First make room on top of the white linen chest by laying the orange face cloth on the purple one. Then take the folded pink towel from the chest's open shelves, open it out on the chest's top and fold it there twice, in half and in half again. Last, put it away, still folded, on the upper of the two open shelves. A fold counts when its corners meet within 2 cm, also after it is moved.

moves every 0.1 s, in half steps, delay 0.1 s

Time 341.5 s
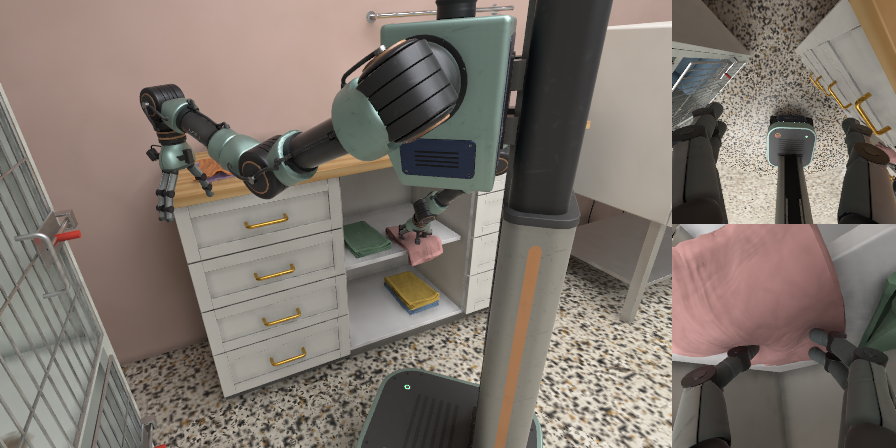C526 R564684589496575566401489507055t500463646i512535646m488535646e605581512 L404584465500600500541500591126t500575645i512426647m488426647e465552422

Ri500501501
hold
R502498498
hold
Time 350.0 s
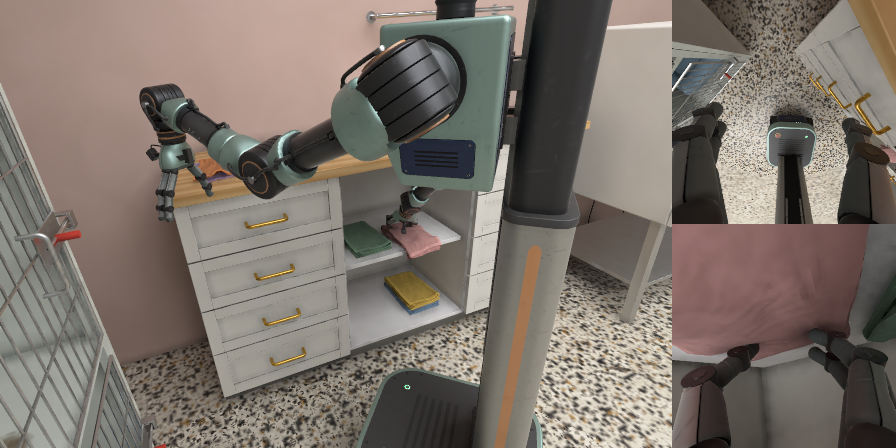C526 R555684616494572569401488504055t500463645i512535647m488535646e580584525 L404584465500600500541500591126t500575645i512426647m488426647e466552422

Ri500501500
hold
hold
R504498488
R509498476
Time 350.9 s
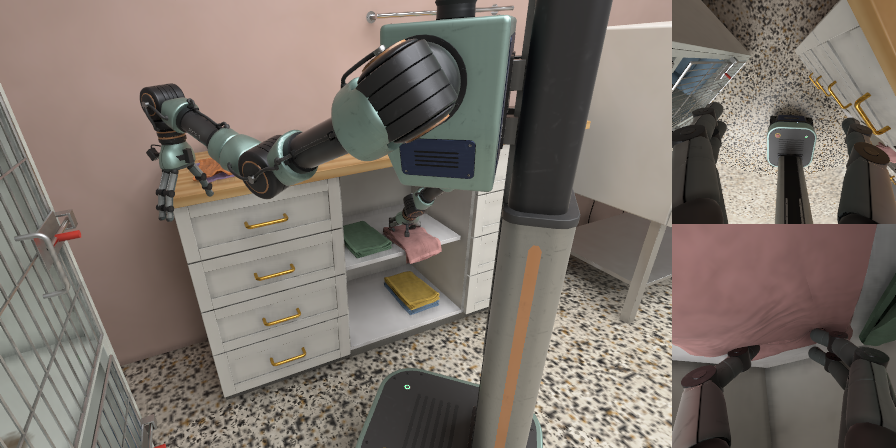C526 R558684607494572569401488504055t500464645i512537646m488535646e590584520 L404584465500600500541500591126t500575645i512426647m488426647e465552422

R517500452i500499500
R517500452i500499501
R517500454
R517500454
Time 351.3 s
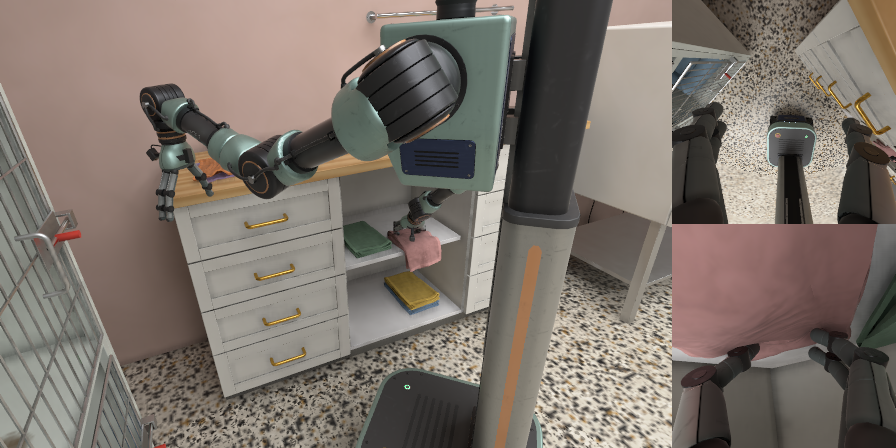C526 R562684597494572569401488504055t500464645i512537647m488535646e598583515 L404584465500600500541500591126t500575645i512426647m488426647e465552422

R519500452t500498500i500498500
R519500452
R515500460
R513500468
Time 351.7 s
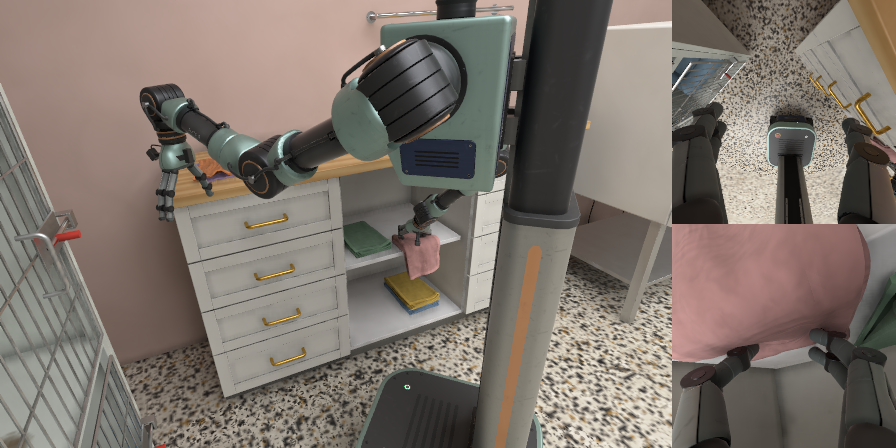C526 R564684589494572569401488504055t500463645i512536647m488535646e604582511 L404584465500600500541500591126t500575645i512426647m488426647e465552422

R508500480t500499501
hold
hold
Ri500499499
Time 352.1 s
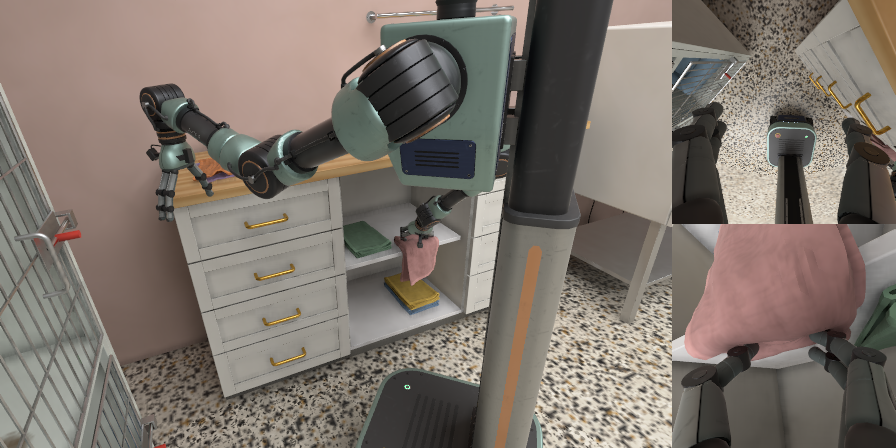C526 R565684587494572569401488504055t500463646i512535647m488535646e606582509 L404584465500600500541500591126t500575645i512426647m488426647e465552422

Rt500499500
hold
hold
hold
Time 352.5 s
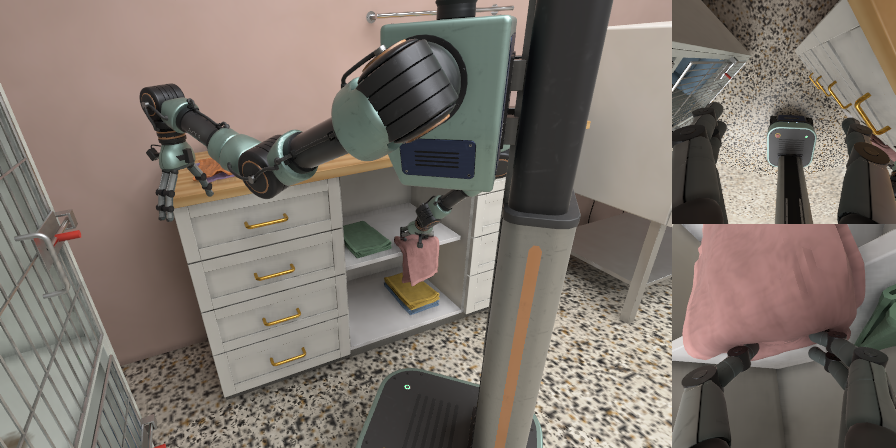C526 R565684587494572569401488504055t500463646i512535646m488535646e606582509 L404584465500600500541500591126t500575645i512426647m488426647e465552422

hold
hold
hold
Rt500499499i500500501
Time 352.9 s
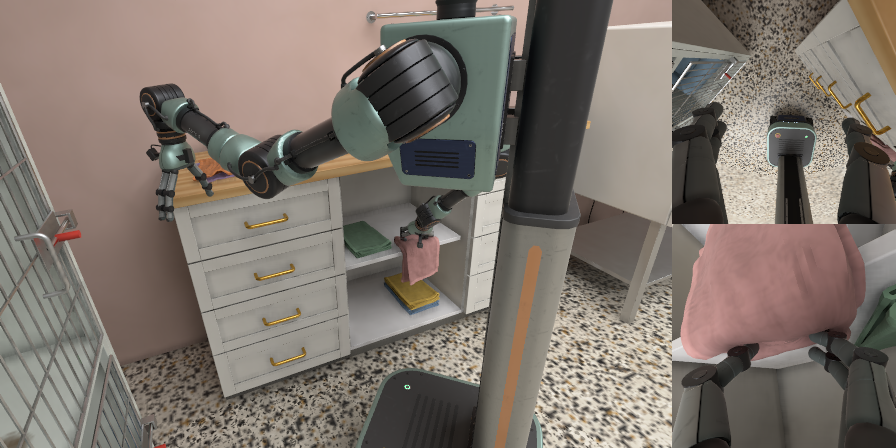C526 R565684587494572569401488504055t500463646i512535646m488535646e606582509 L404584465500600500541500591126t500575645i512426647m488426647e465552422

hold
hold
Rt500499500
hold
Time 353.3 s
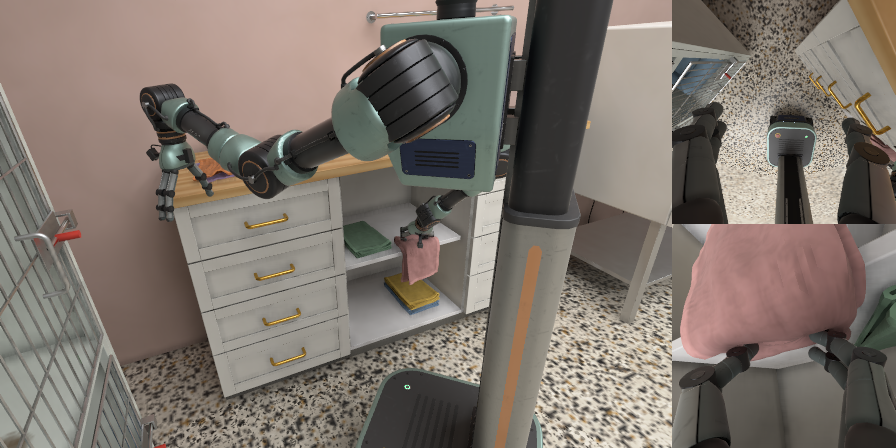C526 R565684587494572569401488504055t500463645i512535647m488536646e606582509 L404584465500600500541500591126t500575645i512426647m488426647e465552422

hold
hold
hold
Rt500500501
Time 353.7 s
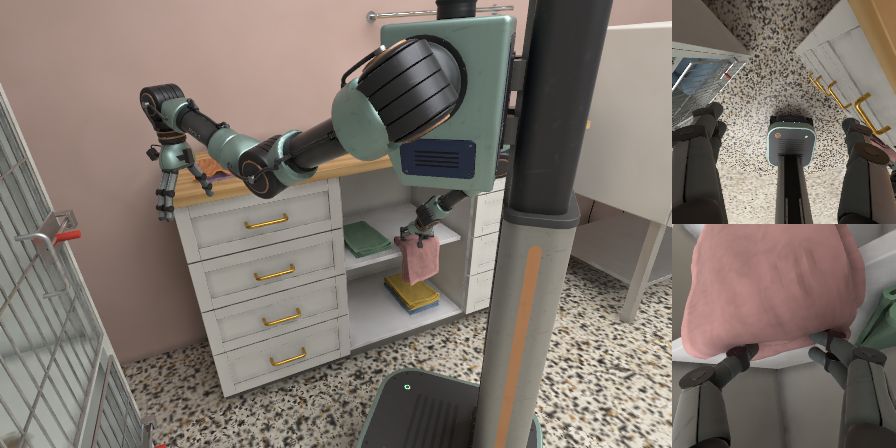C526 R565684587494572569401488504055t500463645i512535647m488535646e606582509 L404584465500600500541500591126t500575645i512426647m488426647e465552422

hold
Ri500500499
hold
hold
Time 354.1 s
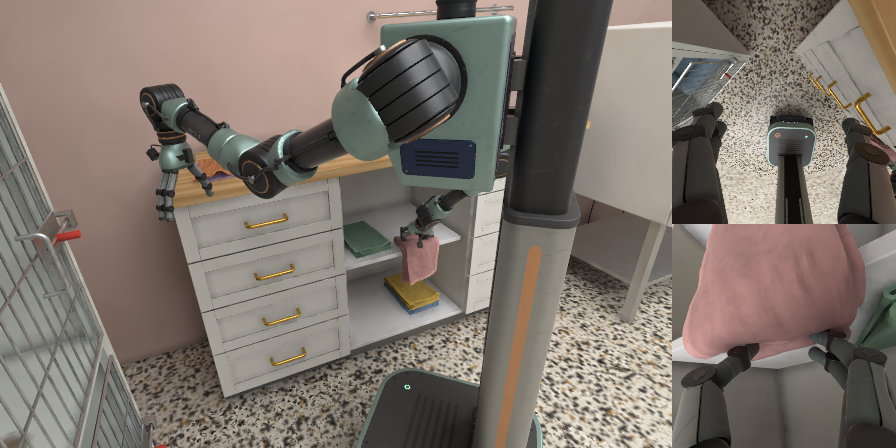C526 R565684587494572569401488504055t500464646i512535646m488535646e606582509 L404584465500600500541500591126t500575645i512426647m488426647e465552422

hold
hold
hold
Rt500499500i500500501
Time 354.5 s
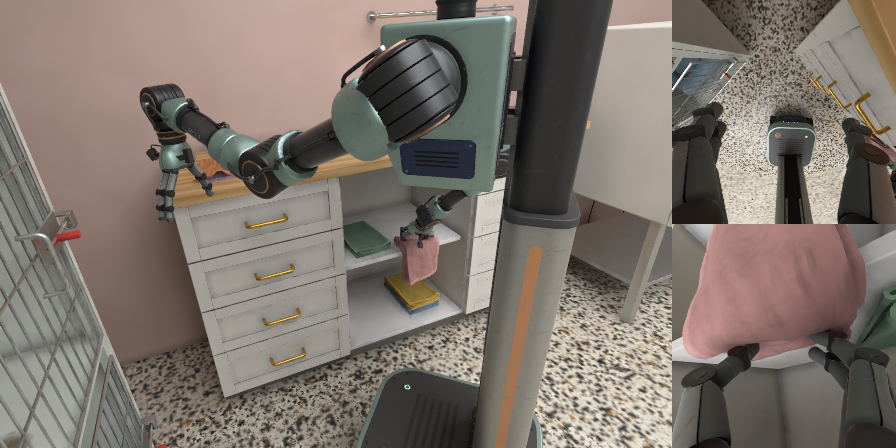C526 R565684587494572569401488504055t500464646i512536646m488535646e606582509 L404584465500600500541500591126t500575645i512426647m488426647e465552422

hold
hold
hold
hold
